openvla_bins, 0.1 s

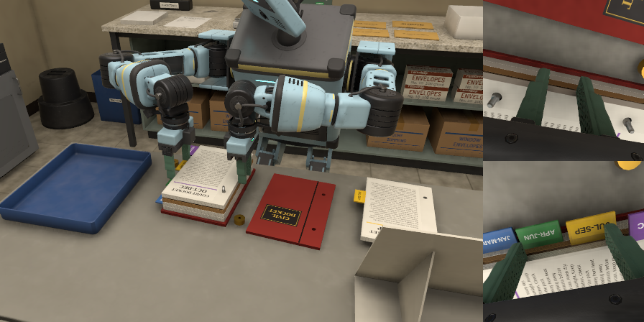R -166 10 1047, -2 84 55, 31 -51 80, 81. L 8 35 1008, 4 85 53, -30 51 -80, 29. Base. Camera 632, -1 -85 -53

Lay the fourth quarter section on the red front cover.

128 120 122 128 128 128 188 128 120 123 128 128 128 68 128 128 128
